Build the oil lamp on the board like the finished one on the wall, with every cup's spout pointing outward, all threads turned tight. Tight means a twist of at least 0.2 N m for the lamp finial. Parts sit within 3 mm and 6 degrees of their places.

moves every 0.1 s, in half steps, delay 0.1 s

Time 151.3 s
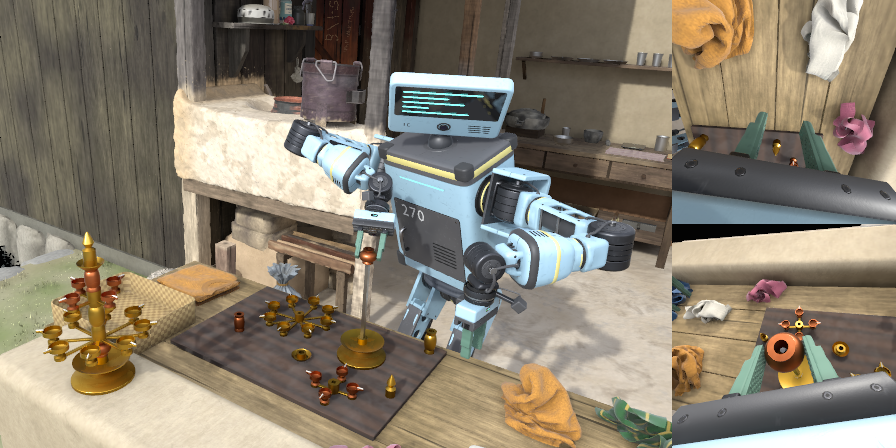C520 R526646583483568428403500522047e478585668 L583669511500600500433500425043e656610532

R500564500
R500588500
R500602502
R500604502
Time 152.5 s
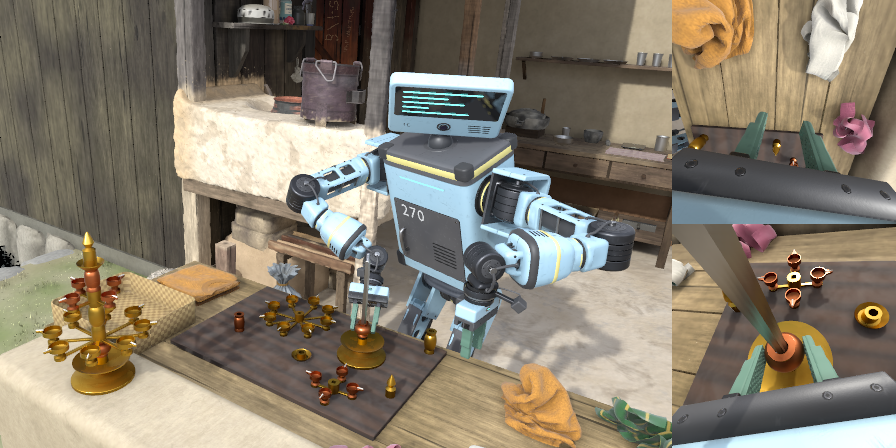C520 R526702583483568429403499522047e480627659 L583669511500600500433500425043e656610532

hold
R500500500
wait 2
R500500500500500498511
hold
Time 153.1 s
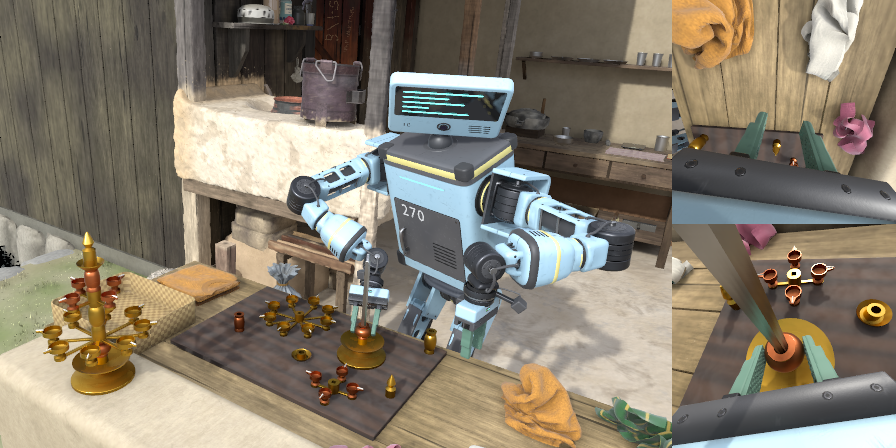C520 R526703583484568429402500522047e480628659 L583669511500600500433500425043e656610532

hold
hold
R500498504
R501492510
R499474522e491476509
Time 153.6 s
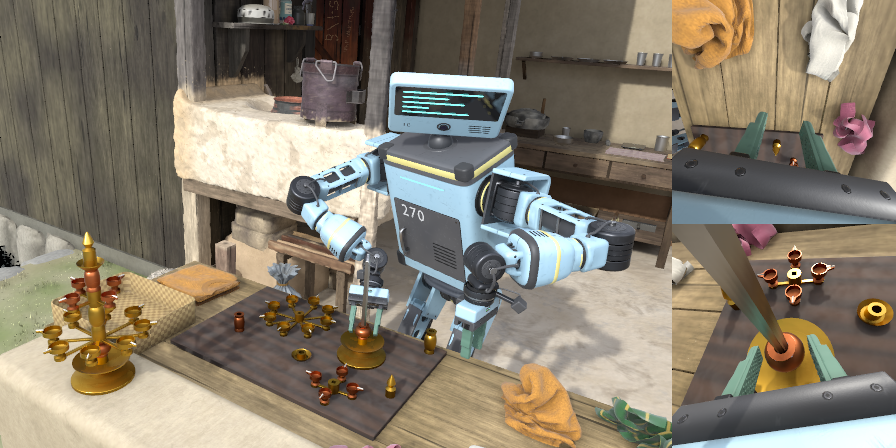C520 R526703583484568428402500522058e480628660 L583669511500600500433500425043e656610532

R497450541
R484438552500502500500
R464440555500506500500
R443452557500512502488
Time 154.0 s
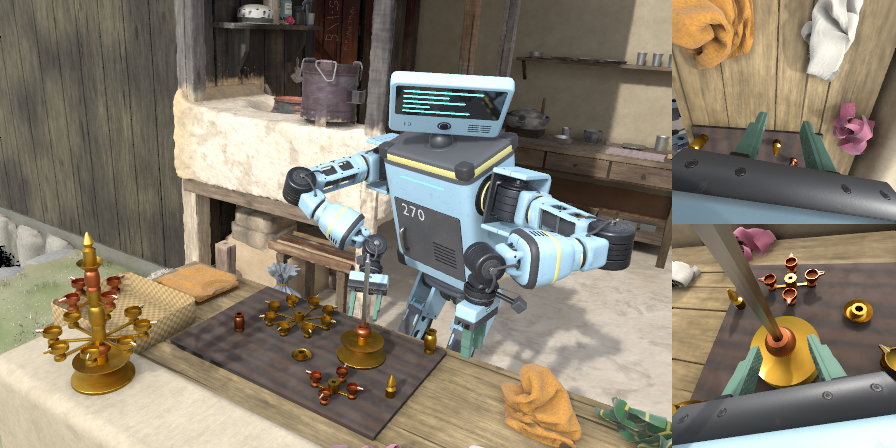C520 R525694591484568428403500523058e475621665 L583669511500600500433500425043e656609532

R427474563500520500500
R420494570500524500500
R416504573500524500500
R418518571500518500500
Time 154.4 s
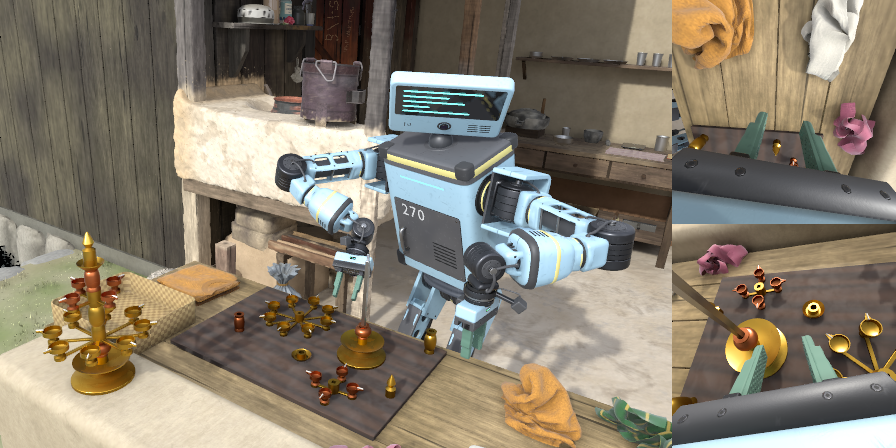C520 R511687606474568431407500535046e467616681 L583669511500600500433500425043e656610532

R424534568500510500500e483526611
R429548565500506500500e491550626
R429556563e503554627
R437558558e511542607
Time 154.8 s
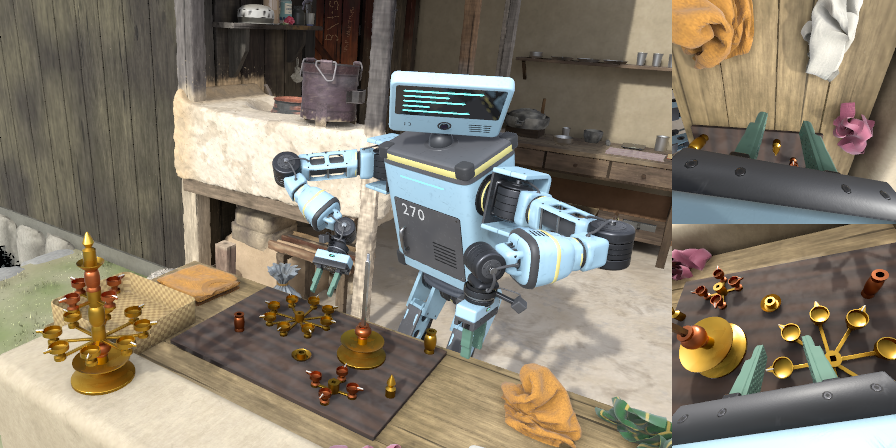C520 R494693621468568434410501544046e464621706 L583669511500600500433500425043e656609532

R447556547e513524577
R462548533
R480532517
R495518507
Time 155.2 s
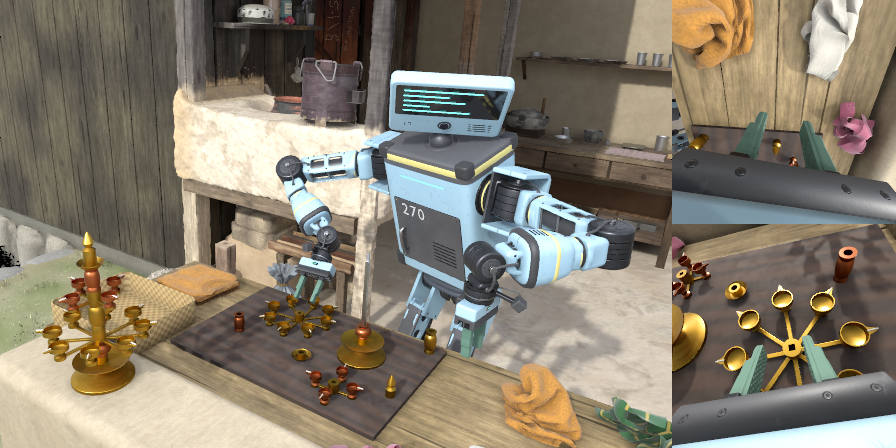C520 R482705632467568434410500545046e466627724 L583669511500600500434500425043e656609532

hold
R500502500
hold
hold
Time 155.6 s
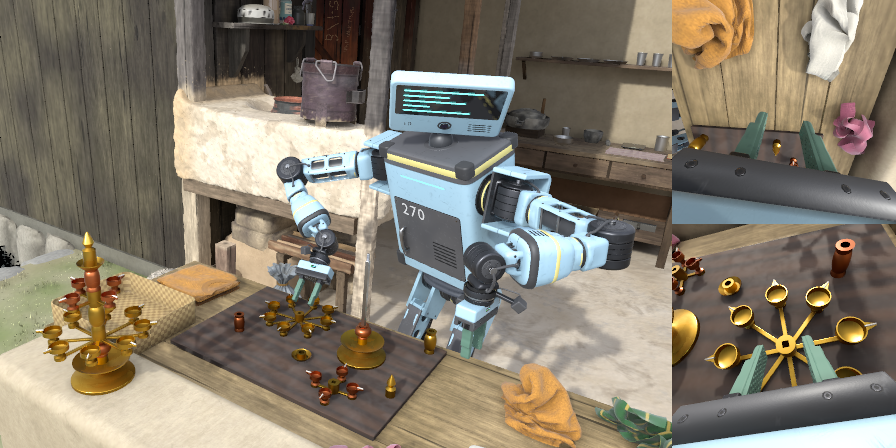C520 R482708633467568434410500545046e467629724 L583669511500600500433500425043e656609532

hold
hold
R500498498
hold
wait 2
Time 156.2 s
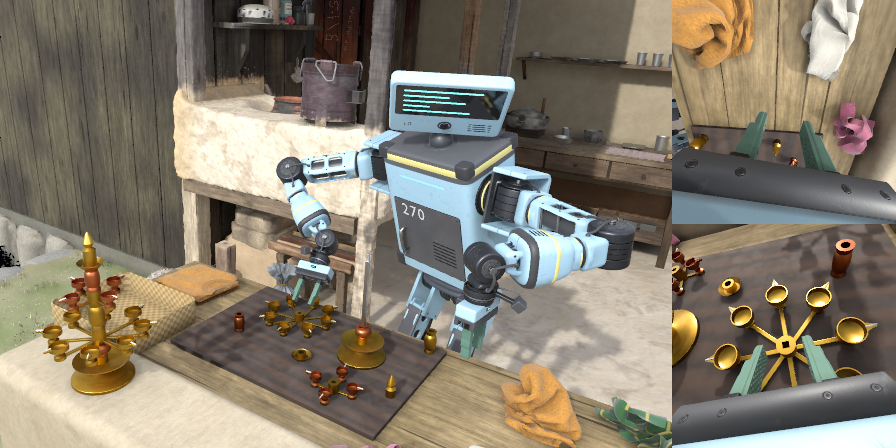C520 R482708632467568434411500545046e467629724 L583669511500600500433500425043e656609532

R500510496
R497520490502500502500
R492538481
R487548475
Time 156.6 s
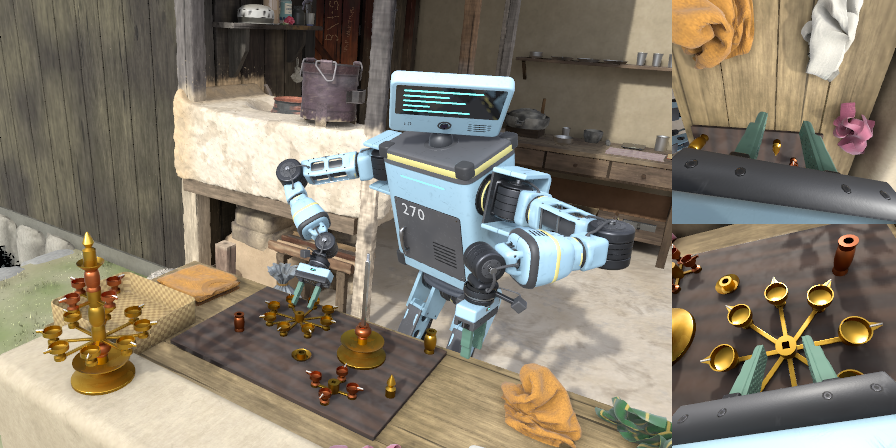C520 R481711631467568435410499545046e467630722 L583669511500600500433500425043e656609532

R492538483
R497518490
R500506496
hold
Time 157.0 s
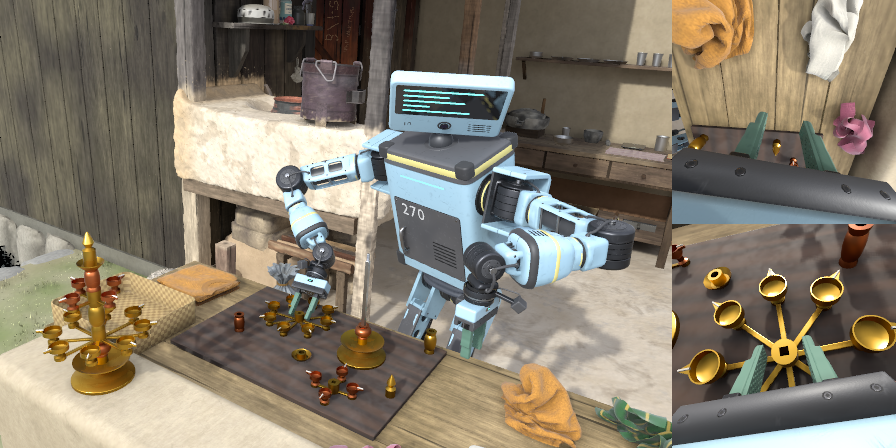C520 R479718628467568435410499545046e467635717 L583669511500600500433500425043e656609532

hold
R500500500500500500460
R500500502500500500460
R500500502500500500460
R500500500500500500468
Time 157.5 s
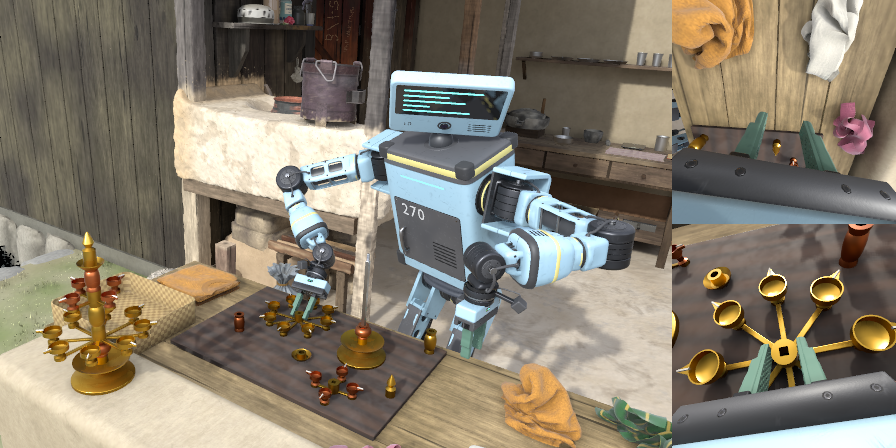C520 R479718628467568435411499545028e467635717 L583669511500600500433500425043e656609532

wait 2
R500496500
R502488500
R505464495
R508430487
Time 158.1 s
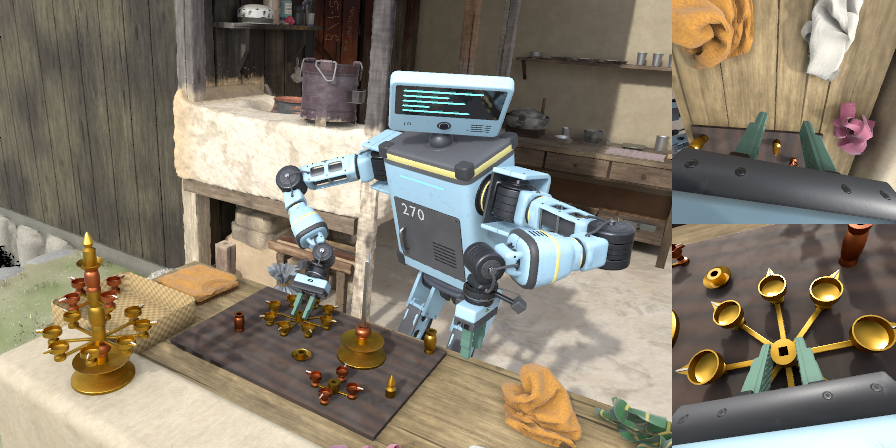C520 R480717628467569435411499545028e467635717 L582669511500600500433500425043e656609532

R516406480498502500500
R524392479e488446487
R527386476498502502500e490444481
R527388475498502502500e493446477
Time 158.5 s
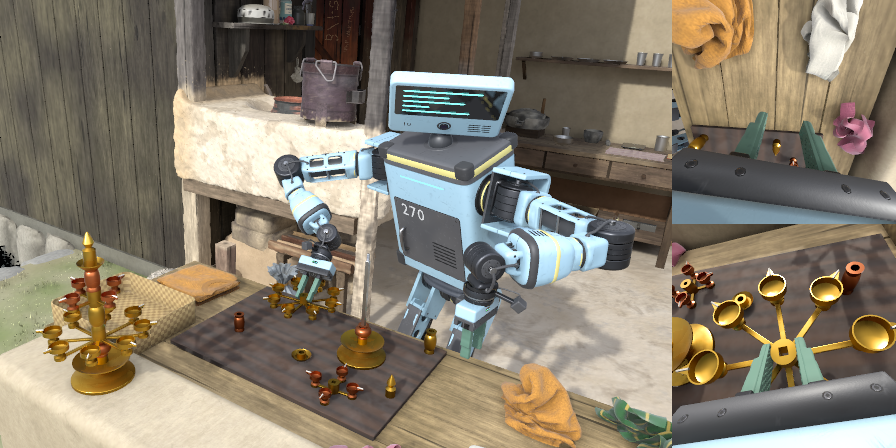C520 R484697624466569436411499546028e465625716 L582669511500600500433500425043e656609532

R525388473496502500500e497444474
R527390475496502500500e497442474
R527390475e500438470
R527390473498502502500e502434466
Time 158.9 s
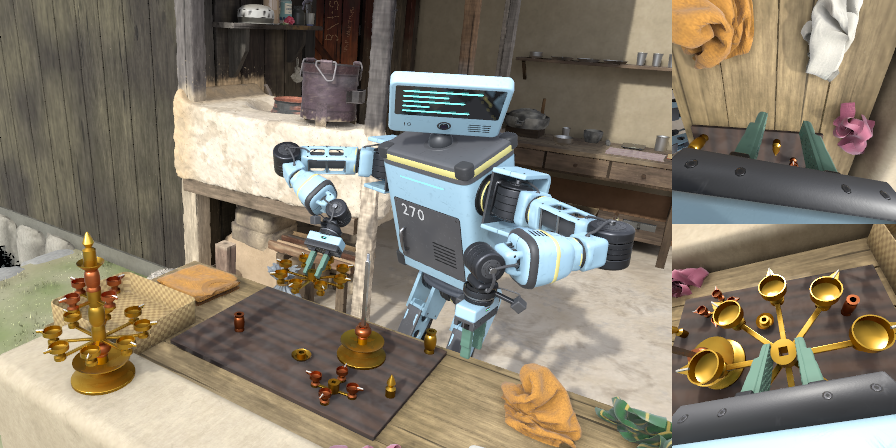C520 R489675619465569437412500548028e463613711 L582669511500600500433500425043e656609532

R527388473e506430469
R527388473496502500500e511428472
R527390475496502500500e515426474
R527392475498502500500e519424475
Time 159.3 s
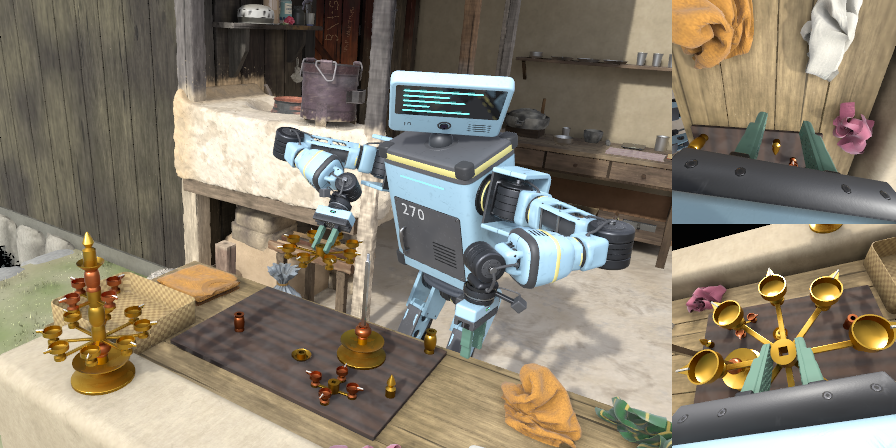C520 R495652613464569437413500550028e464598704 L582669511500600500433500425043e656609532

R531396470498502502500
R538412463496504502500
R551440453
R565464440498502500500
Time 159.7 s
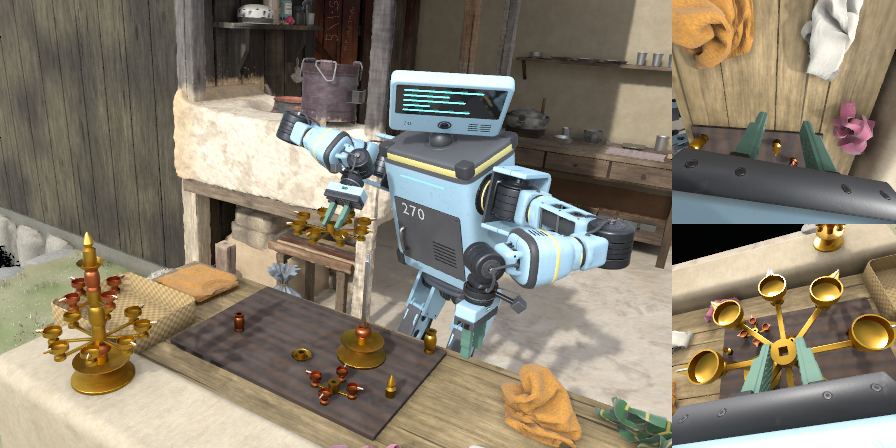C520 R502633606462568438415499552028e469583695 L583669511500600500433500425043e656609532

R574486430
R578498428498502500500
R573508437
R562520448e549502421
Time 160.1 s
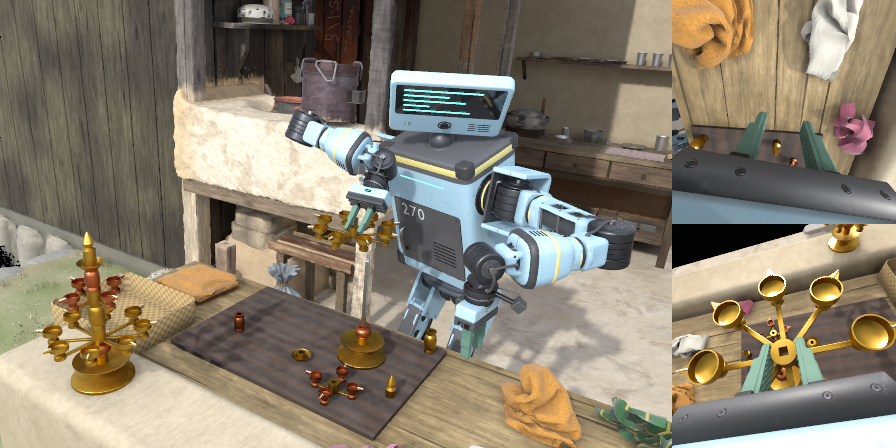C520 R518631590461569439416499554028e478578672 L583669511500600500433500425043e656609532

R544526462498500500500
R522518481
R507504495
R500502502
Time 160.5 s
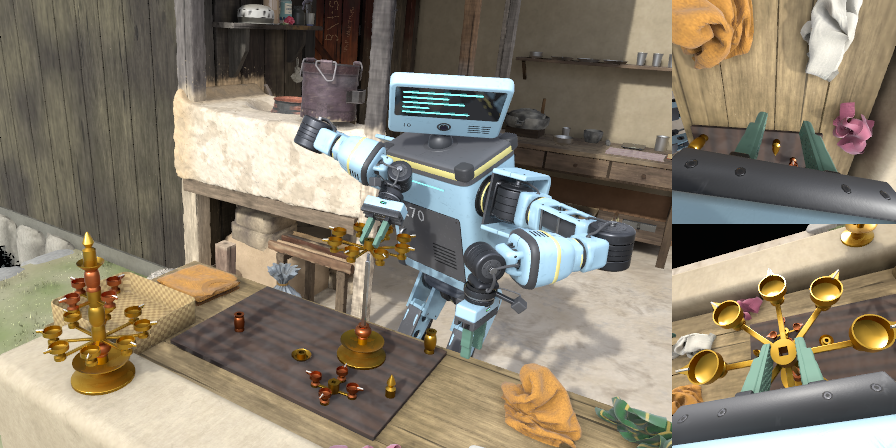C520 R526636582461568438416500554028e486580659 L582669511500600500433500425043e656610532

hold
hold
hold
R500496502
R500502502500502500500
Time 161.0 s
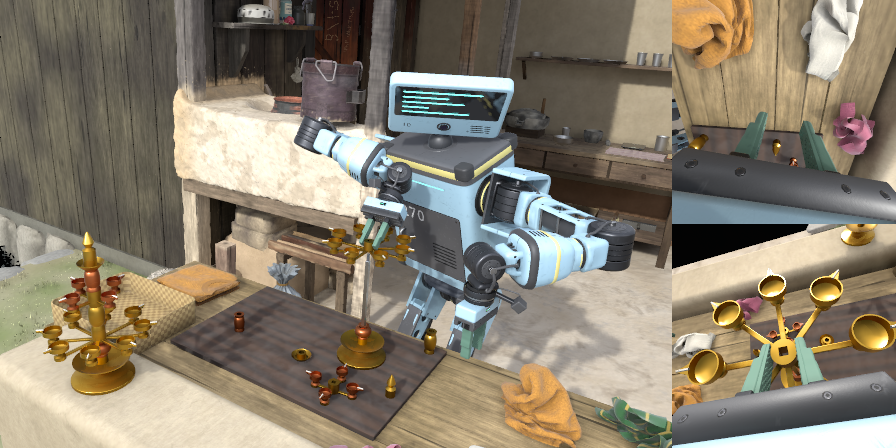C520 R526637583461568438416500554028e486580659 L583669511500600500433500425043e656610532

R500506502
R500506502
R502504502498500502500
R502504502
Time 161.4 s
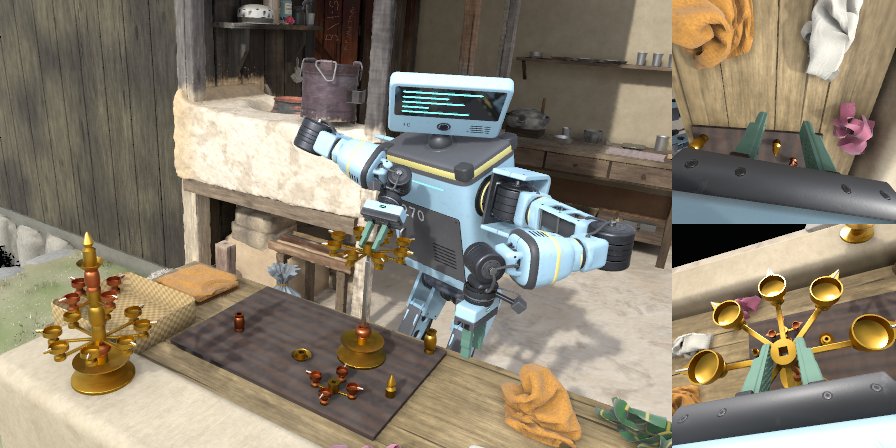C520 R525639583460568439416500554028e486581658 L582669511500600500433500425043e656610532

R502504502
R500506502
R500506502
R502504502
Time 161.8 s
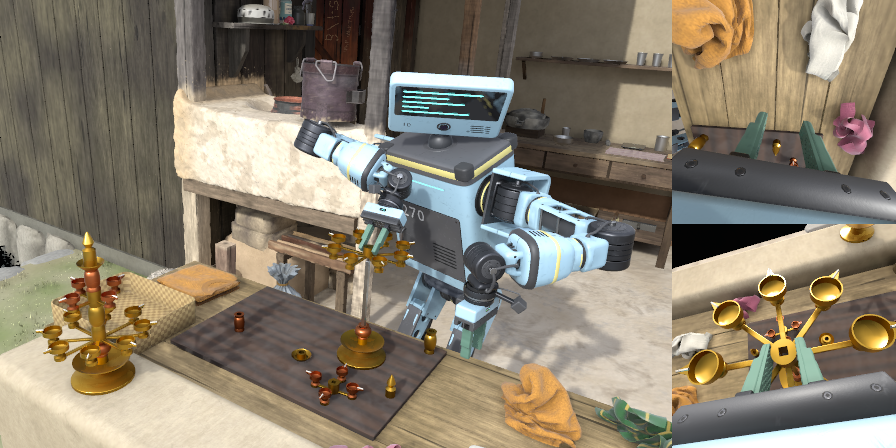C520 R526641583460568439416499554028e486582657 L582669511500600500433500425043e656610532

R502504502
R502506502
R500506502
R500504502
